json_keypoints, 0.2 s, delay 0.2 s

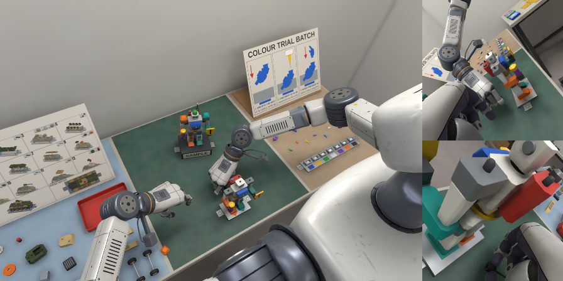R 435 9 27, 0 0 -100, -39 92 0, 0, tips 18 36 106, 19 57 107, 6 44 63, -10 42 56, -22 42 51. L 383 203 153, 2 -26 -97, -9 96 -26, 25, tips 14 -19 124, 15 -75 125, 6 -43 74, -10 -40 66, -21 -39 59. Base. Camera 40 340 960, 51 -34 -79, -50 -87 5
{"right": {"points": [435.5, 9.1, 146.6, 439.0, -0.5, 26.6, 431.1, 18.0, 26.6], "thumb": [17.7, 35.6, 105.7], "index": [18.5, 57.1, 107.1], "middle": [6.4, 44.1, 63.3], "ring": [-9.8, 41.5, 56.3], "little": [-21.8, 41.7, 50.9]}, "left": {"points": [380.7, 234.2, 268.9, 381.3, 225.3, 147.1, 385.5, 181.6, 158.7], "thumb": [14.4, -18.7, 124.1], "index": [14.8, -74.9, 125.5], "middle": [6.2, -43.4, 74.1], "ring": [-10.1, -40.4, 66.3], "little": [-21.3, -39.1, 59.3]}, "base": [0.0, 0.0, 0.000]}

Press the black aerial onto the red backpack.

{"right": {"points": [444.3, -47.1, 165.0, 448.1, -55.7, 44.9, 436.5, -39.4, 45.1], "thumb": [18.6, 42.0, 102.7], "index": [19.5, 50.6, 103.8], "middle": [6.4, 44.3, 63.0], "ring": [-10.8, 43.5, 55.3], "little": [-21.6, 41.9, 50.5]}, "left": {"points": [380.8, 233.9, 269.1, 381.5, 225.0, 147.3, 385.7, 181.4, 159.0], "thumb": [14.5, -18.8, 124.1], "index": [14.6, -74.6, 125.5], "middle": [6.4, -43.7, 73.8], "ring": [-10.2, -40.6, 66.0], "little": [-21.0, -39.2, 59.5]}, "base": [-0.1, 0.1, 0.000]}
